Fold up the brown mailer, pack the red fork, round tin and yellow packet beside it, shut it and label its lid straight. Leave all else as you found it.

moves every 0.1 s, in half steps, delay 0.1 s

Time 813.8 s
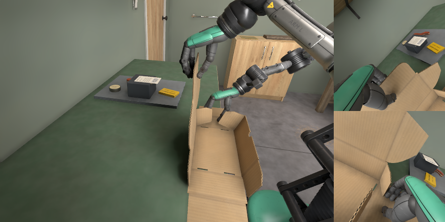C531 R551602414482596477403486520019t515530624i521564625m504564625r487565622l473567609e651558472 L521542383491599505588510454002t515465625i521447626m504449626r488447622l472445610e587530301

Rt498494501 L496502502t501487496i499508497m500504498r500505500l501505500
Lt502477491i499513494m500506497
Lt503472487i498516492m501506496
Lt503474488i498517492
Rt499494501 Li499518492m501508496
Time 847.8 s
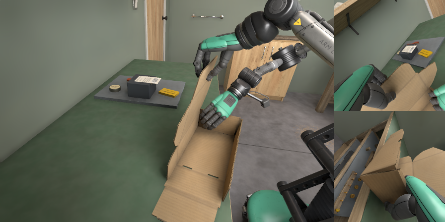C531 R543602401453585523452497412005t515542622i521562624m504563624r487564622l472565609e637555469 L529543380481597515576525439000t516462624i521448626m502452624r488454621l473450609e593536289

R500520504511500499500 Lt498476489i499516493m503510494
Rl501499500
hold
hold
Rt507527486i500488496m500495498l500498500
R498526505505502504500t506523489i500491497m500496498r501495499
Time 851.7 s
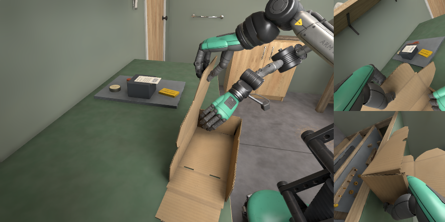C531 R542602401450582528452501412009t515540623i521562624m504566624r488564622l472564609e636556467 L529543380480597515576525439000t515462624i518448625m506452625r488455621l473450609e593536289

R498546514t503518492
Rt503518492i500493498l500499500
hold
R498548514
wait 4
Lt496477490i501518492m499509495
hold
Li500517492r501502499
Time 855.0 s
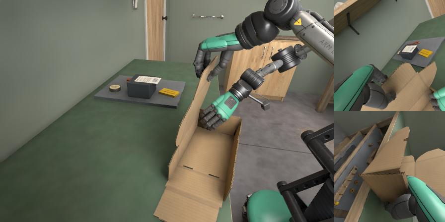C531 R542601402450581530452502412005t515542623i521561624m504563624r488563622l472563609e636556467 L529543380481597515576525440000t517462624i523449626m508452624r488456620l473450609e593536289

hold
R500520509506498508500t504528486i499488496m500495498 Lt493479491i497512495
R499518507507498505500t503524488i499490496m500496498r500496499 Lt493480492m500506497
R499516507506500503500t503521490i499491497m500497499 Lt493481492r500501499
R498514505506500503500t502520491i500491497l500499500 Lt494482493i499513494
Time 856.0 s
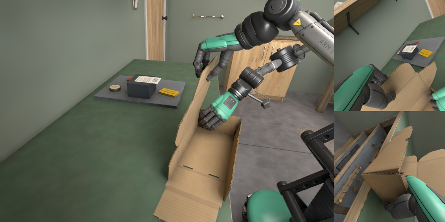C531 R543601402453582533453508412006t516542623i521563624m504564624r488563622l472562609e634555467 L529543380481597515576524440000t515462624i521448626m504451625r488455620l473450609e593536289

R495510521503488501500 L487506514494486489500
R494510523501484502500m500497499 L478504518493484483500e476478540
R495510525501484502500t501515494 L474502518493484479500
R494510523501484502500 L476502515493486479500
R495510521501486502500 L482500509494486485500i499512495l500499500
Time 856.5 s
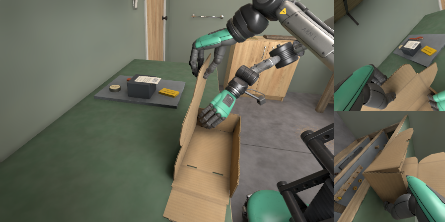C531 R542601405449582528463509408006t516542623i521563624m504563624r487563622l472562609e634551471 L526543383491599509585513449000t515462624i521448626m503451625r488454620l473450609e588532297

R496510518501488502500 L491502505496488493500
R498510514501490502500 L499502503498490496500
hold
hold
hold
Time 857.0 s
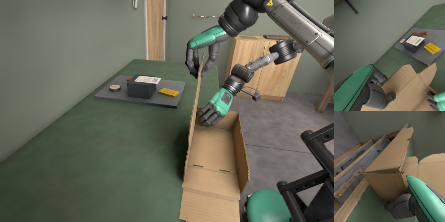C531 R541601407447581523471509405005t516542623i521562624m504563624r487563622l472562609e634548473 L525543385498600506590505457000t515462624i520448626m503452625r488454620l473450609e586530303

Lt497492497i500506497m501503498r500501500
Lt501500500i500501500m500501500r500501500
Lt500501500i500499500m500499500r500499500l500499500
Lt499501500i500498500m500498500r500498500l500498500
L498502501t499502500i500495501m500497500r500497500l500497500
Lt499502500i500495500m500497500r500496500l500497500
Lt499508499i500487500m500488500r500486501l500492500
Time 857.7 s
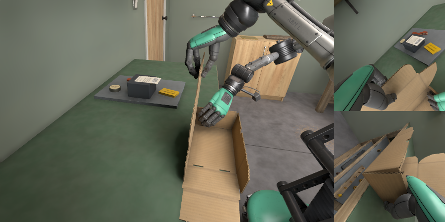C531 R541601407447581523471509405005t516542623i521562624m504563624r487563622l472562609e634548473 L525543385498600506590505457002t516466625i520448626m504449625r487453621l473448608e586530303

Rt500515494 Lt499513499i500484500m500488500r500482501l499487501
Lt499515499i500483499m500485500r500480501l498482501
Lt500516500i501482499m500482501r500482500l500481501
Lt500509500m500485500r500486500l500487500
Lt500503500m500491500l501491499
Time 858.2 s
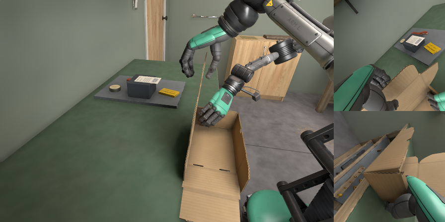C531 R541601407447581523471509405005t516542623i521562624m504563624r487562622l472562609e634548474 L524543385498600506590505457039t515483624i520427626m504430625r487428622l471427610e586530303

hold
hold
hold
hold
L498492501
L498476501
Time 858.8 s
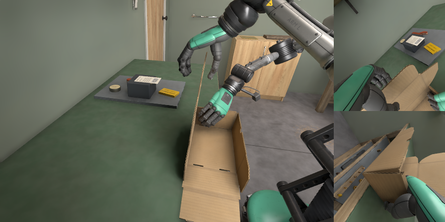C531 R541601407447581523471509405005t516542623i521562624m504563624r487562622l472562609e634548474 L525543385498600506590505457050t515486624i521420625m503421625r487420622l472418609e586530303

L500456500
L503440501501500502500
L514438497501496506500
L534448491502488512500
L555472485502482521500
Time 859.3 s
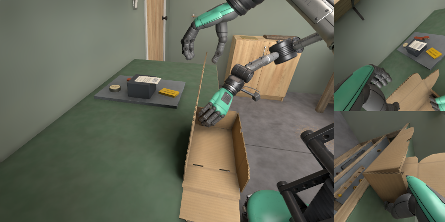C531 R541601407447581523471508405005t516542623i521562624m504563624r487562622l472562609e634548474 L527530384494600507591508459050t515486624i521420625m503421625r487420622l472418609e585525303

L576498481504476529500
L582530484504474529500e523534454
L574558491504478525500
L563580496503482519500
Rt499515493i500491497r500498500 L556594500502484517500
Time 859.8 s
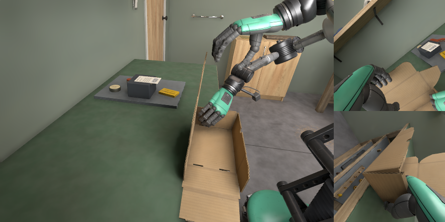C531 R541601407447581523471509405005t516542623i521562624m504563624r487562622l472562609e634548474 L543533380471595507592530477050t515486624i521420625m503421625r487420622l472418609e589532294

L551598503501486515500
L550600505501488515500e529546496
L547600504501488515500e529544499
L543598505502488512500e530544505
L536592508503490510500e527540508
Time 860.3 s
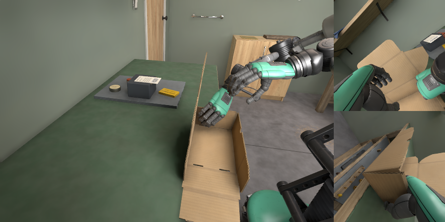C531 R541601407447581523471508405005t515542623i521562624m504563624r487562622l472562609e634548474 L557561380454589504588546491050t515486624i521420625m503421625r487420622l472418609e597545291

L523588510501494506500e523532510
L511580512499496503500e520526512
L500572513e515520512
L495556512e509514509
L489538510
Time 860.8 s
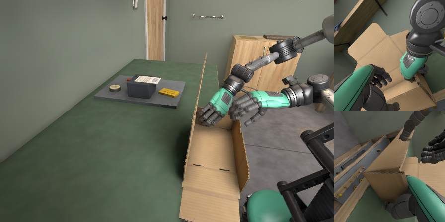C531 R541601407447581523471509405005t515542623i521562624m504563624r487562622l472562609e634548473 L561580382450587503587550496050t515486624i521420625m503421625r487420622l472418609e603553294

L486522507
L485508506
L486502503
L490500503
L494500501
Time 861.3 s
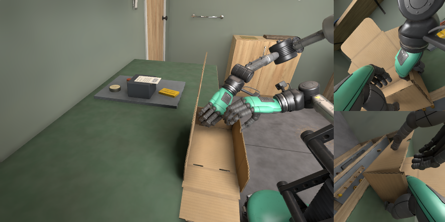C531 R541601407447581523471509405005t515542623i521562624m504563624r487562622l472562609e634548474 L558586384451587503587549495050t515486624i521420625m503421625r487420622l472418609e604554295

L496500502
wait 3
Lt501499501
hold
L500498500
Rm500498500r501497499
hold
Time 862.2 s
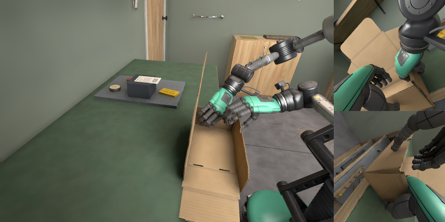C531 R541601407447581523471509405005t515542623i521562624m504563624r487562622l472562609e634548474 L557586384451587503587549495051t515486625i521420625m503421625r487420622l472418609e604554295

hold
L497500504
L495500503t500499499
L493500504
L492502502
hold
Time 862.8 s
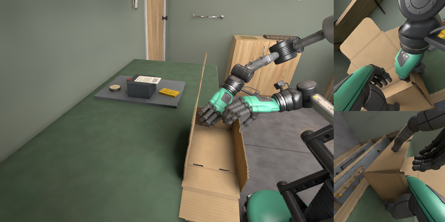C531 R541601407447581523471509405005t515542623i521562624m504563624r488562622l472562609e634548474 L557586385451587503587549495051t515487624i521420625m503421625r487420622l472418609e603554296

hold
Lt501497500
L498500501
Rt499514494r500498500
R498516505502498504500t498513495i500493498m500499500
R498522505502498508500t498511495
R497528506502500508500t498511496i500494499
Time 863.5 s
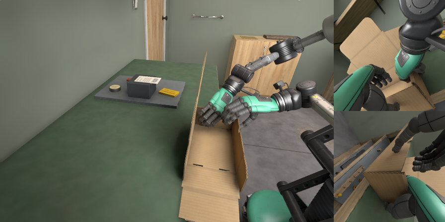C531 R541601407446581523472508404005t515542623i521561624m504563625r488562622l472562609e634548474 L556586385451587503587549495051t515486624i521420625m503421625r487420622l472418609e603554296

R495530507504500507500t501511496i500496499r500497499
R496532509
R496534509t501511496i500498499
R496536509i500498500
Lt500498501
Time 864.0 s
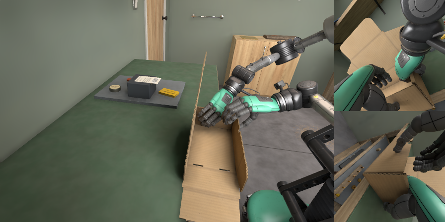C531 R540602407444580523471507405006t516541623i520560623m504562625r488561622l472562609e635549473 L557586384450587503587550495050t515485624i521420625m503421625r487420622l472418609e603554296

hold
hold
Lt500499500
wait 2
R497530511t502518493i500495499m500498499r500497499 L500492500t500505499i500496500m501495500r500495500l501498500
R497526511t503525489i500491497m500496498r500496498l500499500 L505480497t500512499i500490500m501489500r500490500l501493500
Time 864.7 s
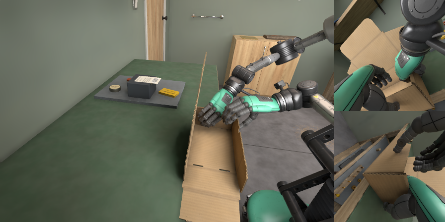C531 R541602407444580523471507405006t516540624i520560624m504562624r488561622l472562609e634549473 L557585384450587503587550495050t515485625i521420625m504421625r487420622l472418609e603554296

R496522509t503525488 L507462492t500517499i500485500m500485500r500485500l500489499
R496518509 L506444486t500518500i500484500m500483500r500486500l500488497e489482483
L500428478500502500500t500517499i500484499m500483500r500486500l500488495e484472474
L490418472499504503500l499490495e485466467
R497518506504498507500 L478414466499506503500r500493500l499493496e488462459
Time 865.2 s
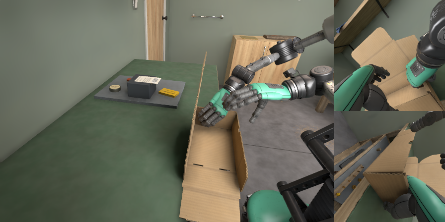C531 R540601407444580523471508405004t516542623i521561624m504562624r487561622l472561609e635549473 L559571380450587504586550494096t515510624i521397625m504396625r487398622l473400605e601551292

R497518506503496505500 L469416462499510503500e492456450
R495518507503494505500 L462418461500512504500e496454445
R494518505503494505500 L459418465501512506500e498452449
L462418475502512508500e498456458
R494518505503496505500 L465422485503512510500e498462470
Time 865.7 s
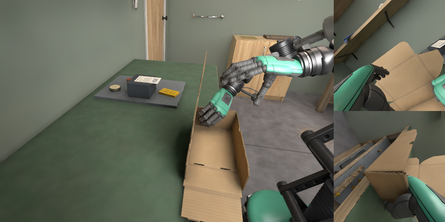C531 R540601407443580522475508404004t517542623i521561624m504561624r487560621l472561609e634548474 L551548371447584509583554486096t515512623i521395624m504394625r487393622l472398604e599539280

L469436493502510508500e497470481
L477454499501508506500
L487476500
L494494501
hold
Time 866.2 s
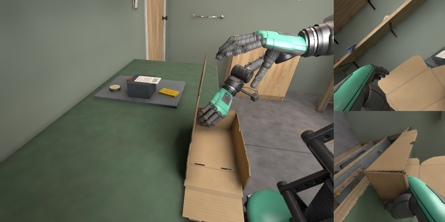C531 R540601407443579521476509403004t517542623i521561624m504561624r487560621l472561609e634547474 L546535370443581514579559481096t515512623i521394624m504394625r487393622l472398604e599532275

hold
hold
L494502501500500500500
L494504501
L494504501
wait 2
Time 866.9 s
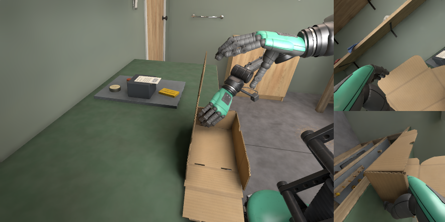C531 R540601407443579521476509403004t517542623i521561624m504561624r487560621l472561609e634547474 L545536370443581514579559482096t515512623i521394624m504394625r487393622l472398604e599532275

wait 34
R497518506502500504500t501519492i500492498r500498499
R499516507503500501500t500506498i500497500m500499500r500499500
R499514507t500499500i500501500m500501500r500501500l500501500
R501512506502498499500t500499500m500501500r500501500l500502500 L496502502
R504506507t500499500i500503500m500502500r500502500l500503500
R505496506502500499500t500498500i500503500m500503500r500503500l500503500
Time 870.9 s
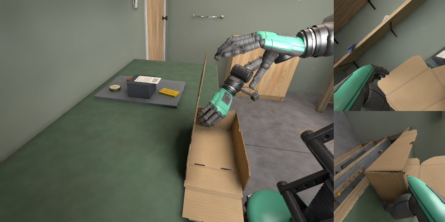C531 R540601407444580522476510403007t517540624i520562624m504562624r487561621l473562609e634547474 L545536370443581514579559482096t515512623i521394624m504394625r487393622l472398604e599532275

R508478503497500495500t500492500i500507501m500506500r500506500l500506500
R508456498493498490500t499487501i501510501m500507501r500507500l500507500
R512436494484498479500t499488501i501507501m500504501
R516426487480498470500i500502501m500501501l500503500
R513428473479498468500i500498500
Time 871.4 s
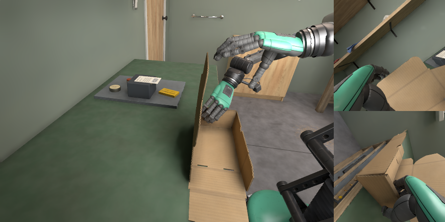C531 R543594407452586517478506403028t516528624i521572625m504570625r487569621l473570609e633543477 L545536370443581514579559481096t515512623i521394624m504394625r487393622l472398604e599532275

R505440457483498473500i500497500
R496470441488498481500t500499500
R490500433
R489538445498500496500
R492570463
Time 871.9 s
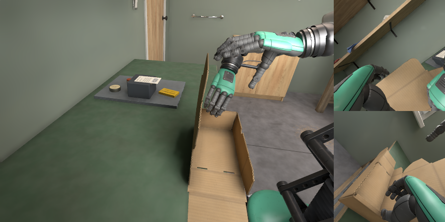C531 R544582395469595504479498402032t513523625i521569625m504570625r487570621l473572609e624541471 L545536370443581513579559481096t515512623i521394624m504394625r487393622l472398604e599532275

R496602484
R493622495t507507500
R491576500t501502500
R500550500
R505530502t500499500
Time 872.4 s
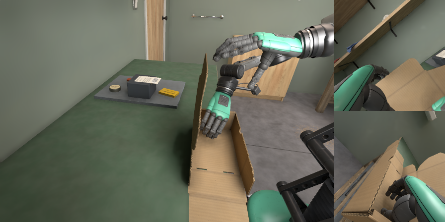C531 R542602390471596504479498402029t516525625i521569625m504570625r487570621l473572609e623548464 L544536370443581513579558482096t515512623i521394624m504394625r487393622l472398604e599533275

R504536503
R502538504
hold
hold
Ri502503501
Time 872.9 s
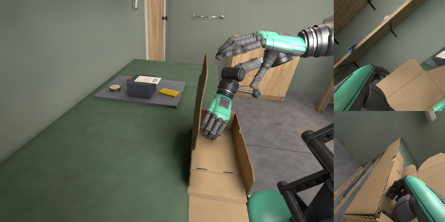C531 R542602389469595504479497402030t513524624i520568625m504570625r487570621l473572609e624549464 L545536370443581514579559482096t515512623i521394624m504394625r487393622l472398604e599532275

Rt503501501
hold
Rt504501501
Ri502503502
hold
Ri502504502
Rt504502500i502505501
hold
Ri502506501
hold
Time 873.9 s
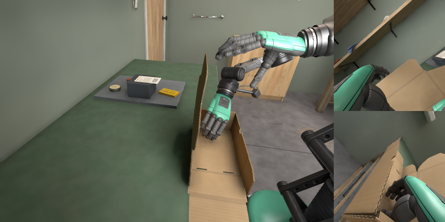C531 R542602389469595503479497402030t514524624i521568625m504570625r487570621l473572609e624549464 L545536370443581514579559481096t515512623i521394624m504394625r487393622l472398604e599532275

Rt504501500
hold
Rt505501500i502506501
hold
Rt505502501
hold
Ri502506502
Ri502506502
hold
hold
Ri501507501
Rt505501500
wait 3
Rt506500501
hold
Ri501507502
hold
hold
Rt506500500
hold
